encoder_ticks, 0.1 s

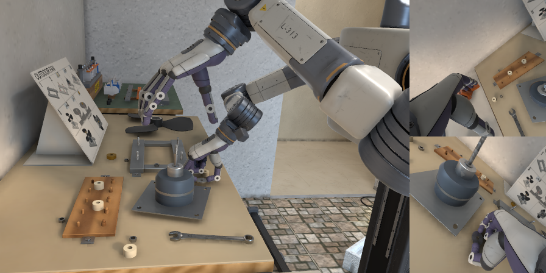R joints 53 34 -78 121 22 -95 85, 476 -82 2, 0 0 -100, 99 -12 0, 14, tips 17 26 107, 18 66 108, 6 44 69, -10 41 62, -21 40 56. L joints 79 44 -56 111 58 -98 54, 567 187 258, 0 0 -100, -100 0 0, 96, tips 15 12 123, 21 -106 124, 4 -106 125, -13 -107 122, -28 -104 102. Torso joints 662. Base. Camera 625 777 414, -16 -94 -31, -99 15 6
2655,2431,1159,3420,2300,971,3012,14,17,26,107,18,66,108,6,44,69,-10,41,62,-21,40,56,2945,2548,1416,3307,2712,930,2662,96,15,12,123,21,-106,124,4,-106,125,-13,-107,122,-28,-104,102,662,0,0,2048

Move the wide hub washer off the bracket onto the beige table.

2651,2431,1157,3416,2295,977,3012,0,17,29,106,18,61,106,6,44,69,-11,41,61,-21,40,56,2945,2548,1416,3307,2712,930,2662,96,15,12,123,21,-106,124,4,-106,125,-13,-107,122,-28,-104,102,662,0,0,2048
